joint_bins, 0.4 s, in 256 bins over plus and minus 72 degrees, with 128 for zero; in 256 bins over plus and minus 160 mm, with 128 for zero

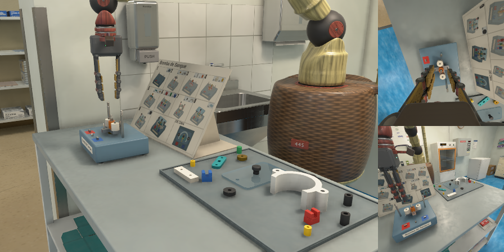R joints 41 41 18 59 0 61 79, 602 -494 189, 1 -1 -100, -86 50 -1, 37. Torso joints 310. Camera 1337 393 401, -76 -58 -28, -61 79 0

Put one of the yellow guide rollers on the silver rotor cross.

121 113 135 144 128 120 109 62 128
